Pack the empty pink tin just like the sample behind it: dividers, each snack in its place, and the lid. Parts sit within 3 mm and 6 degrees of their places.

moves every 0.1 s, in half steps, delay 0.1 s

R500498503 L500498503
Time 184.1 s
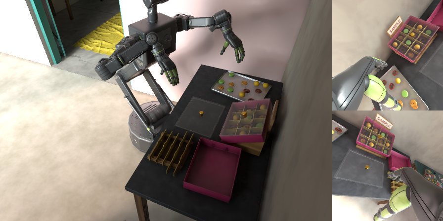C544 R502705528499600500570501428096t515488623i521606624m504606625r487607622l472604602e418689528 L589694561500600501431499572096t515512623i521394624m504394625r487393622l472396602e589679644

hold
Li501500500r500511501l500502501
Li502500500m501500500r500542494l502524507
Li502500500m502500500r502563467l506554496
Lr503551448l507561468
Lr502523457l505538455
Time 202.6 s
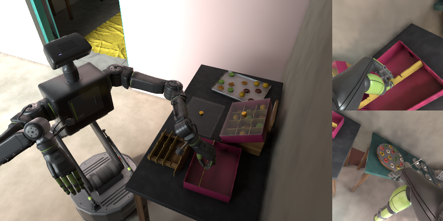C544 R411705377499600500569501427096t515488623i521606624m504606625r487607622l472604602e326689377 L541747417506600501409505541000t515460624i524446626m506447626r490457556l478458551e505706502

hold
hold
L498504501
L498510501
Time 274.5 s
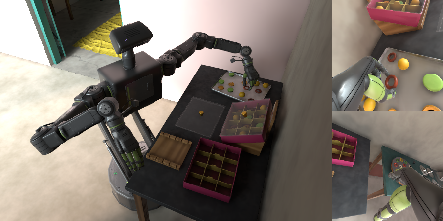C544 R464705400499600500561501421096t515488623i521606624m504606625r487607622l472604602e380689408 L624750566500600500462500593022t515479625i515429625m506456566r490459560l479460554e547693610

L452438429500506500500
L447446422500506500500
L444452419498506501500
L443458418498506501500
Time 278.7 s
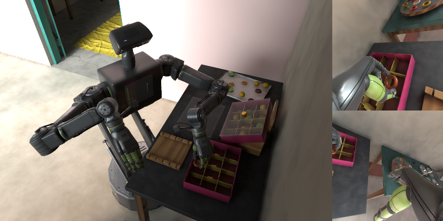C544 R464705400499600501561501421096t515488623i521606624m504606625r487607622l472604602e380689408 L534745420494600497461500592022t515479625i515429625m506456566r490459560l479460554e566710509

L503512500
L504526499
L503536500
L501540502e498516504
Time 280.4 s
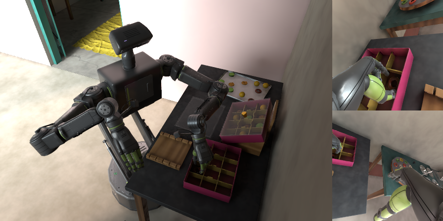C544 R464705400499600501561501421096t515488623i521606624m504606625r487607622l472604602e380689408 L534752419494600497461500592026t515482625i515427625m506456566r491460560l479460554e566713509

L504430512t500503500m500500506r500500504l500500503
L514430537m500500506r500500504l500500503
L524436563500498500500m500500504l500500503
L532450584r499500502
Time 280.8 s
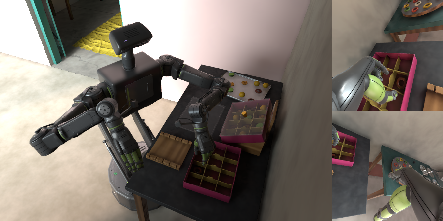C544 R464705399499600501561501421096t515488623i521606624m504606625r487607622l472604602e380689408 L537737427494600497461501592031t515485625i515422625m506457573r491460564l479460557e570707514

L537464596501498502500r499500502e533478581
L539474602l500501501
L537480603500498500500r500500501
L537486603502496499500
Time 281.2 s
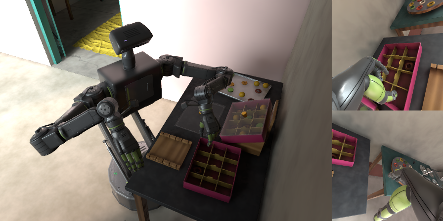C544 R464705400499600501561501421096t515488623i521606624m504606625r487607622l472604602e380689408 L545731448494600496459501591031t515485625i515422625m506457574r490460566l478461559e576704535

L539490602l501500501
L540492603
L540494603
L539496602502498499500
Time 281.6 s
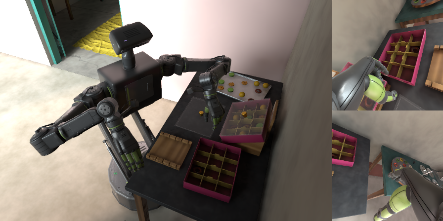C544 R464705400499600501561501421096t515488623i521606624m504606625r487607622l472604602e380689408 L552729468495600497458500591031t515485625i515422625m506457574r490460566l479461560e577702554

L539496599
L537498593502500499500
L535502584
L534506575502500496500
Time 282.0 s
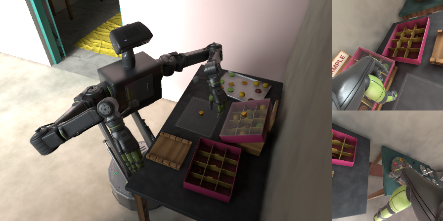C544 R464705400499600500561501421096t515488623i521606624m504606625r487607622l472604602e380689408 L561729491496600498458500591031t515485625i515422625m506457574r490460566l479461560e566696588

L535510571503500495500
L540516578502502496500
L546518588e419476581
L547518595502500499500
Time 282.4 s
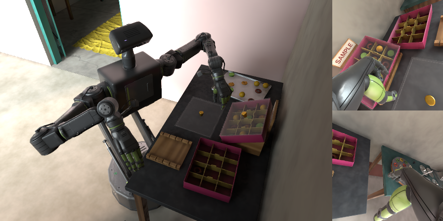C544 R464705400499600501561501421096t515488623i521606624m504606625r487607622l472604602e380689408 L570733509499600499458500591031t515485625i515422625m506457574r490460566l479461560e550690607

L548518597
L550518596502502499500
L550518593
L550518593500502497500e447506529
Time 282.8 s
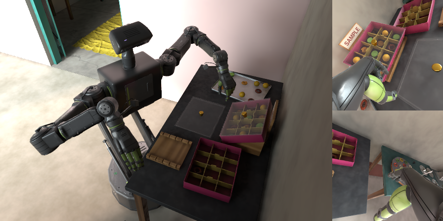C544 R464705400499600500561501421096t515488623i521606624m504606625r487607622l472604602e380689408 L579736528499600500459500591031t515485625i515422625m506457574r490460566l479461560e537687616

L548520594e456512522
L547522593502502499500e467512516
L548522594e474516513
L546522591502504499500e488522507
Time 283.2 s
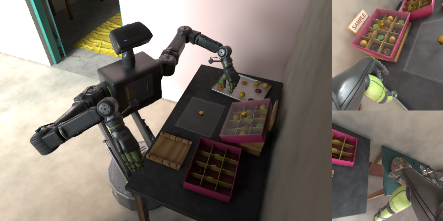C544 R464704400499600500561501421096t515488623i521606624m504606625r487607622l472604602e380689408 L591742552500600499460501592031t515485625i515422625m506457574r490460566l479461560e526690621

L543522588
L538522572
L529522556
L517520532
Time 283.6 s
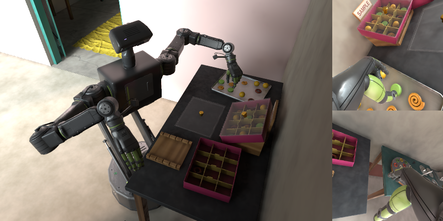C544 R464705400499600500561501421096t515488623i521606624m504606625r487607622l472604602e379688408 L599747569499600499462501592031t515485625i515422625m506457574r490460566l479461560e525694622

L507520512
L501512502
hold
hold
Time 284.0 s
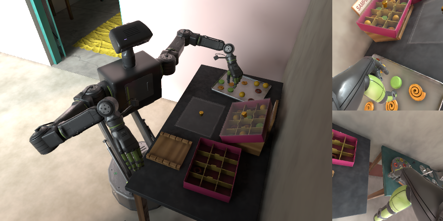C544 R464704400499600500561501421096t515488623i521606624m504606625r487607622l472604602e379688408 L600750571500600499462501592031t515485625i515422625m506457574r490460566l479461560e526695622

hold
hold
L499498496
L498498494
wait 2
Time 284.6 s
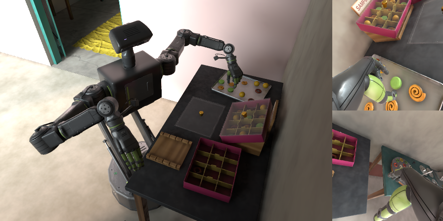C544 R464704400499600500561501421096t515488623i521606624m504606625r487607622l472604602e379688408 L600750570500600500462500592031t515485625i515422625m506457574r490460566l479461560e526695622

hold
L502512496
L502524493
L501530494
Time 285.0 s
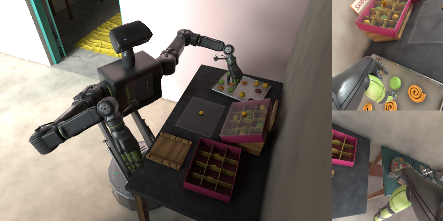C544 R464704400499600500561501421096t515488623i521606624m504606625r487607622l472604602e379688408 L600753570500600499462500592031t515485625i515422625m506457574r490460566l479461560e527695621

L499530498t500499500i500501500
L499522498502500499500t500494499i501505499m500500499r500500499l500500499
L500512497t500496500i500504500m500500501r500500499l500501500
L500504497t500495500i500504500m500500499l500500499
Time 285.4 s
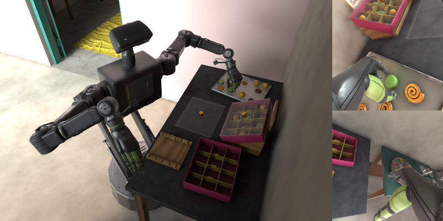C544 R464704400499600500561501421096t515488623i521606624m504606625r487607622l472604602e379688408 L600758570500600500462500592025t515481624i515426625m506457573r490460566l479461559e527696621

Lt500501500i500499500m500500501r500500501l500500501
L499498498t500495499i500504499m500500499r500500499l500500499
Lt500496500i500504500m500500501r500500501l500500501
hold
Lt500501500i500498500
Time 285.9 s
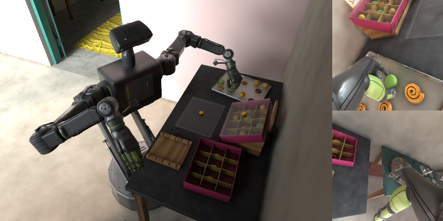C544 R464704400499600500561501421096t515488623i521606624m504606625r487607622l472604602e379688408 L600758570500600500462500592020t516477624i515429625m506457574r490460566l478461560e527696621

Lt500497499i500502499m500500499r500500499l501500499
Lm500500497r500500497l501500497
Lt500496500i500504500
Lt500497500m500500497r500500497l500500497
Lm500500497r500500497l500499498
Lt500496499r500499498
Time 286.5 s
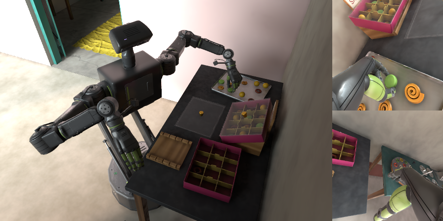C544 R464704400499600500561501421096t515488623i521606624m504606625r487607622l472604602e379688408 L600758570500600500462500592019t516477624i515429625m506457571r490460563l479461557e527696621

Li501504499r500499498l500499499
L499496498
L499484498
L499470496
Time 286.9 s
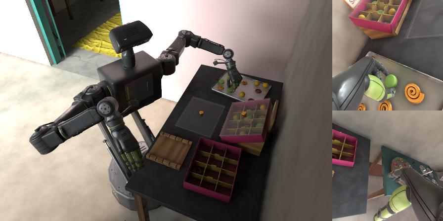C544 R464705400499600500561501421096t515488623i521606624m504606625r487607622l472604602e379688408 L600758570500600500462500592019t515476624i516429625m506457569r490459561l478460555e527696621

L491464482
L479466463
L467464442500502500500
L459462425498502501500
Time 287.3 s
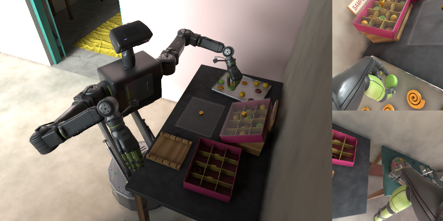C544 R464704400499600500561501421096t515488623i521606624m504606625r487607622l472604602e379688408 L598751564500600500462500592019t515476624i516429625m506457569r490459561l478460555e526693622

L455462416
L454462412
L453462410e521486488
L451464411498502501500e527494486
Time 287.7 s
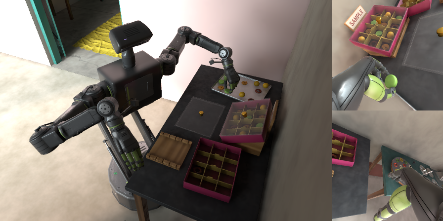C544 R464705400499600500561501421096t515488623i521606624m504606625r487607622l472604602e380689408 L588743546500600500462500593019t515476624i516429625m506457569r490459561l478460555e529688620

L451466409e540496479
L451466409e549496472
L453468410500500503500
L451468409500502503500
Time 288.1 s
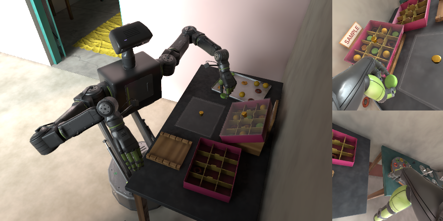C544 R464705400499600500561501421096t515488623i521606624m504606625r487607622l472604602e380689408 L578736526500600500463500593019t515476624i516429625m506457569r490459561l478460555e539688615

L451470409t501495500i500504500m500499499
L451470409r500499499l500500499
L454474409
L455478406498498504500t500495499i500506499m500500499
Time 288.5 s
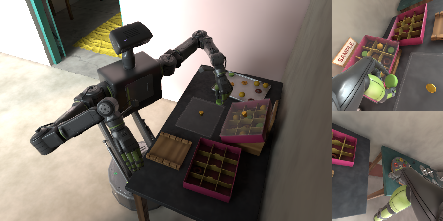C544 R464705400499600500561501421096t515488623i521606624m504606625r487607622l472604602e380689408 L567729505499600500464500593019t516476625i515429625m506456568r490459560l478460555e557692600

L456482405t500494499i501507499
L458486404498498504500m500500499r500500499e571532376
L458488404l501500499e557524374
L458490404498498501500e543516370
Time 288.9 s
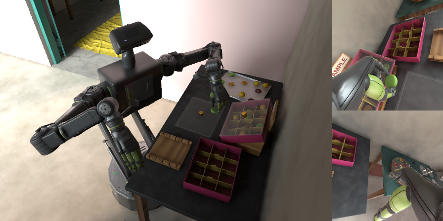C544 R464705400499600500561501421096t515488623i521606624m504606625r487607622l472604602e380689408 L558726484496600499462500593018t516476625i515429625m506456567r490458559l478460554e573699574

L458492404498498501500
L458494404498500501500
L458498404498500501500
L459502405498500501500
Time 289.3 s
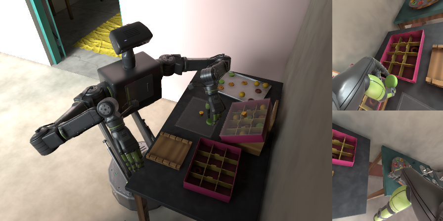C544 R464705400499600500561501421096t515488623i521606624m504606625r487607622l472604602e380689408 L551725465495600498461500592018t516476625i516429625m506456567r490458559l479460553e577701552

L459506405498500501500
L459508405
L462510406
L462512406
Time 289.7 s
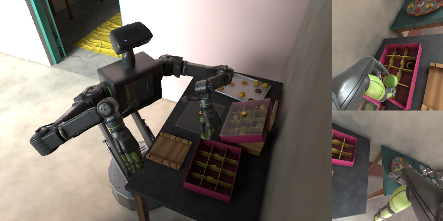C544 R464705400499600500561501421096t515488623i521606624m504606625r487607622l472604602e380689408 L541727440494600498461499592018t516476625i516429625m506456567r490458559l479460553e573703522

L462514406e462498413
L463520407e458500421
L465528410e454506425
L468534413e451512431
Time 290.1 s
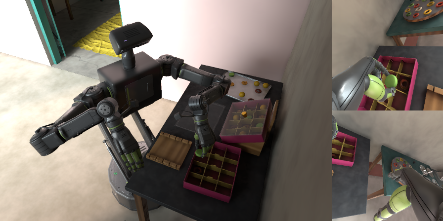C544 R464705399499600500561501421096t515488623i521606624m504606625r487607622l472604602e380688408 L533731418494600498461499592018t516476625i516429625m506456567r490458559l479460553e564703503

L473542430498500501500e458516446
L482546451
L493542475
L499530493
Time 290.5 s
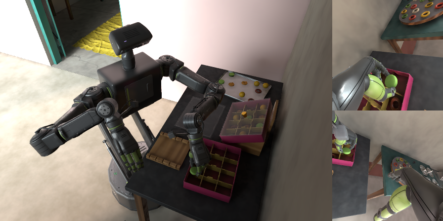C544 R464705399499600501561501421096t515488623i521606624m504606625r487607622l472604602e380689408 L527741404494600499461499592018t516476625i516429625m506456567r490458559l479460553e556707494

L501514502
hold
hold
hold
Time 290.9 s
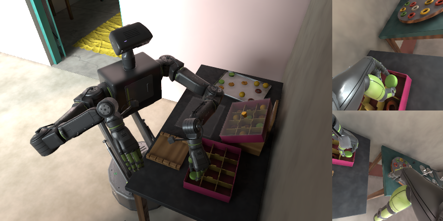C544 R464705400499600500561501421096t515488623i521606624m504606625r487607622l472604602e380689408 L527744403494600498461500592018t516476625i516429625m506456567r490458559l479460553e556709494

hold
L502498506
hold
L502498506
hold
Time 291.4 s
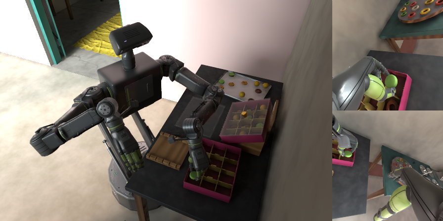C544 R464705400499600501561501421096t515488623i521606624m504606625r487607622l472604602e380689408 L528744404494600498461500592018t516476625i516429625m506456567r490458559l479460553e557709495

L500496503
hold
L500502503
L498518501
L500532500
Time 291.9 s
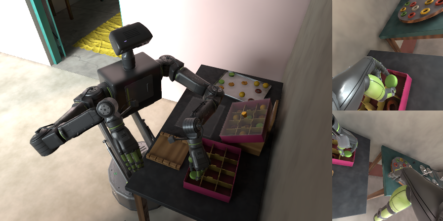C544 R464705399499600501561501421096t515488623i521606624m504606625r487607622l472604602e380689408 L528745404494600498461500592018t516476625i516429625m506456567r490458559l479460553e557710495

L500542500
L500542503
L500534503
L501522504
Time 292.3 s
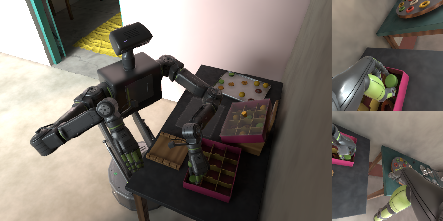C544 R464705399499600501561501421096t515488623i521606624m504606625r487607622l472604602e380689408 L527754404494600498461499592018t516476625i516429625m506456567r490458559l479460553e556715496

hold
L500500503
hold
hold
L501496502t500496499i500504499
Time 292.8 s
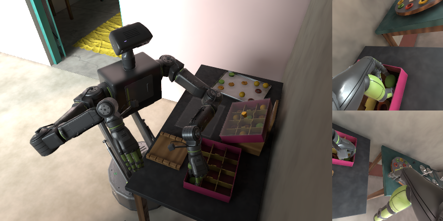C544 R464705399499600501561501421096t515488623i521606624m504606625r487607622l472604602e380689408 L528756404494600498461500592019t516476625i515429625m506456567r490458559l479460553e556716496

Lt500499500i500501500
Lt500502500i500498500
L500494503t500503500i500497500
L500478503
L500462503t500505500i500496500m500500502r500500502l500500502
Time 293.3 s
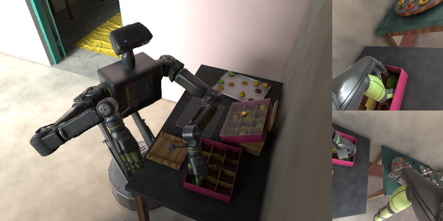C544 R464705399499600501561501421096t515488623i521606624m504606625r487607622l472604602e380689408 L528754404494600498461500592023t516479625i515427625m506456567r490458559l479460553e556715496

L501452504t500505500i500496500m500501504r500502503l500501504
L502446506m500500505r500502503e505466496
L511452524m500500505r500502503l500501504
L523460546r500500502l500500502
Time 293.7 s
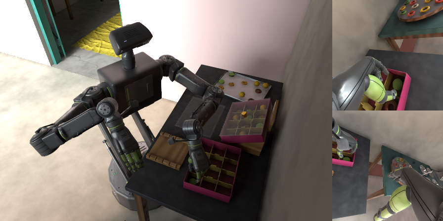C544 R464705399499600501561501421096t515488623i521606624m504606625r487607622l472604602e380689408 L528744406494600498461500592029t515483625i515423625m506456572r490461563l479461558e558709496

L537466567r500500502l500500502
L547466583500502500500r500500502
L550472593m500500501r500500502
L550476596500502500500
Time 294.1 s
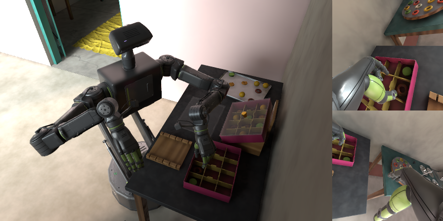C544 R464705400499600501561501421096t515488623i521606624m504606625r487607622l472604602e380689408 L538737423494600497462500592029t515484625i515423625m506456574r490461565l478461559e568707511

L551478595r500499501e541490595
L551478595501502502500
L551478595501504502500
L552482596
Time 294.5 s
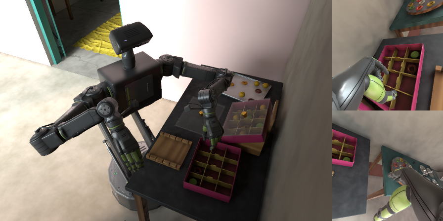C544 R464705400499600501561501421096t515488623i521606624m504606625r487607622l472604602e380689408 L547733441494600497463501593029t515484625i515423625m506456574r490460566l478461560e574706528

L552482596502502499500
L551482595
L550484593
L550484596501502502500
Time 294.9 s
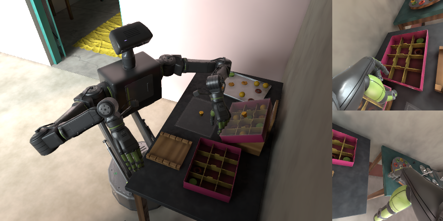C544 R464705400499600501561501421096t515488623i521606624m504606625r487607622l472604602e380689408 L560729464495600497464500593029t515484625i515423625m506456574r490460566l478461560e577703558

L551482595
L549482591502502499500
L544484582
L537486570500500497500
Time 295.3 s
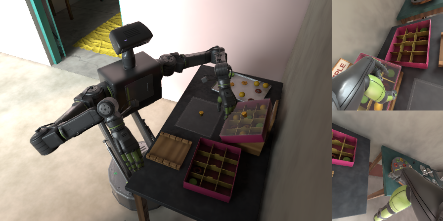C544 R464705400499600500561501421096t515488623i521606624m504606625r487607622l472604602e380689408 L570726484495600498466500594029t515484625i515423625m506456574r490460566l478461560e570699581

L530490558502502496500
L527492550502502496500
L534496560502502496500
L544498575
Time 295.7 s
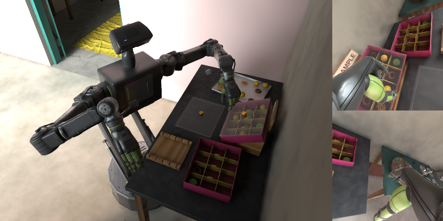C544 R464705400499600500561501421096t515488623i521606624m504606625r487607622l472604602e380689408 L576724495497600499467500594029t515484625i515423625m506456574r490460566l478461560e565696590

L551504585502500499500e450480562
L556508588500500497500e448484556
L557512590e448488551
L557516590502498499500
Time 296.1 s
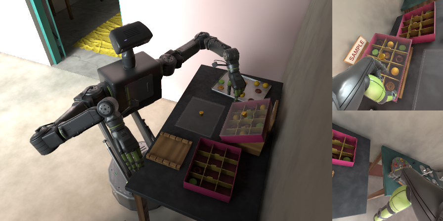C544 R464705400499600500561501421096t515488623i521606624m504606625r487607622l472604602e380689408 L589726517499600499467500595029t515484625i515423625m506456574r490460566l478461560e551690606

L558520587502496499500
L559524586502496499500
L558526584502496499500
L558530584
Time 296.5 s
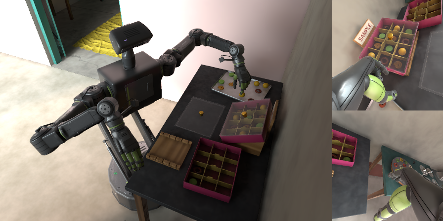C544 R464705400499600500561501421096t515488623i521606624m504606625r487607622l472604602e380689408 L602731537499600500465500594029t515484625i515423625m506456574r490460566l478461560e544689612

L557538580500496497500
L554546575
L541552559502496499500
L526554540
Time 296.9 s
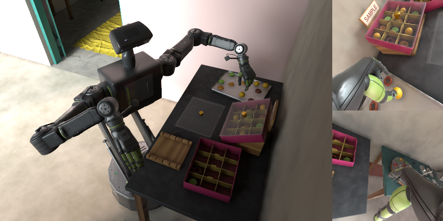C544 R464704400499600500561501421096t515488623i521606624m504606625r487607622l472604602e380689408 L614742553500600499462500593029t515484625i515423625m506456574r490460566l478461560e543690613

L513546520
L504530505
L499514498
hold
